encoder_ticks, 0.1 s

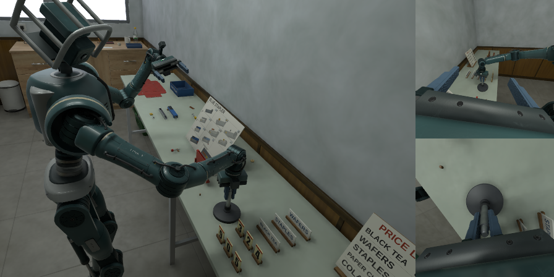R joints 63 40 -69 67 71 -84 -55, 556 -302 918, 1 2 -100, 98 -18 0, 17. L joints 47 32 -9 113 -78 76 -36, 443 97 1312, 19 -96 -18, -96 -15 -25, 110. Torso joints 494. Base. Camera 90 -999 1658, 38 78 -50, 91 -40 7
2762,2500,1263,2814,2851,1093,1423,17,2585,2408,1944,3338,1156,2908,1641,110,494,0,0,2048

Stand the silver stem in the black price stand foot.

2759,2498,1262,2810,2848,1098,1422,0,2585,2408,1944,3339,1156,2908,1641,110,494,0,0,2048
